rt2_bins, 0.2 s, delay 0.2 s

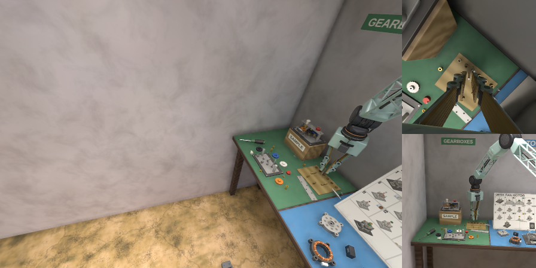R 902 -48 891, -1 0 -100, -25 -97 0, 16. Camera 53 255 1598, 66 41 -63, 53 -85 0

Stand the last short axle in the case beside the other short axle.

0 128 128 128 128 127 128 232
